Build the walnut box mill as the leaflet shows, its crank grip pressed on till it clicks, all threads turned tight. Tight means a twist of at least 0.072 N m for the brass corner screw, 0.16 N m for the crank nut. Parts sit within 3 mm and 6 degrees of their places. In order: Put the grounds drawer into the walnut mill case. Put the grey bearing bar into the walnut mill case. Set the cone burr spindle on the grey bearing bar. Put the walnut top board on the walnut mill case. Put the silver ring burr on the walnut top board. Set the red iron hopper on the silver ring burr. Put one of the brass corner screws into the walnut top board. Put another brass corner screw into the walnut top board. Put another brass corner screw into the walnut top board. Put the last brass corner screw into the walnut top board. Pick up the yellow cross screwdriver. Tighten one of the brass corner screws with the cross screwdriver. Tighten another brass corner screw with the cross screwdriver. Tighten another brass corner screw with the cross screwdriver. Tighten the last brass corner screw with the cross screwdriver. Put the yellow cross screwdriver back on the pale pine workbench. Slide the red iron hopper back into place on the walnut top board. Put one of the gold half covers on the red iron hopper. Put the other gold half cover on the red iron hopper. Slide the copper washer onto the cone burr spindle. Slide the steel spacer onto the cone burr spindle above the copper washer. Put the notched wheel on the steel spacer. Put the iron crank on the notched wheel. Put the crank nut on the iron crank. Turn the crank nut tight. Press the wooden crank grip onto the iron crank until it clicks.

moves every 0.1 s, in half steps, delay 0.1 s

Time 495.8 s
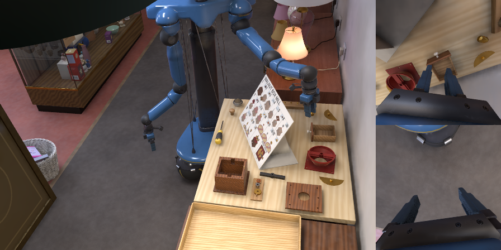C538 R395934758500600500531500405094e458830779 L626793629512599497574492567032e591753703

R500510500 L500508500
hold
hold
L499504503
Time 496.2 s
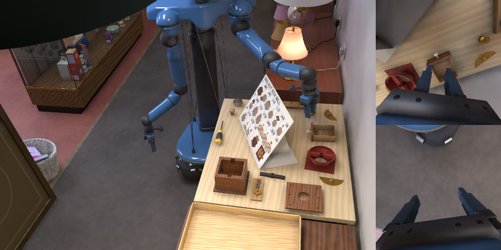C538 R395935758500600500531500405094e458831779 L626794629512599497574492567032e591754703

hold
hold
L499512498497486497500
L498524496493470494500
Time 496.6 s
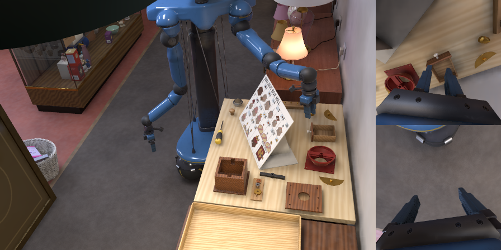C538 R395935758500600500531500405094e458831779 L626795629513599497571492570032e591756703

L497534497491456493500
L499536498490448491500
L500536500490452491500
L502530499488460492500
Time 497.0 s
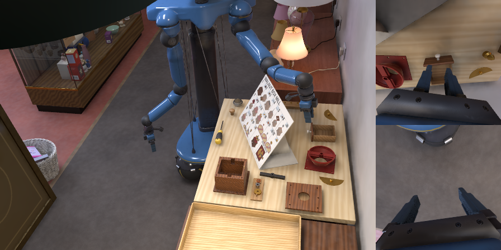C538 R395935758500600500531500405094e458831779 L625802628521598496542495591032e588764704

L502524499489466496500
L500520500492474497500
L500520500497484497500
L500522500497490499500
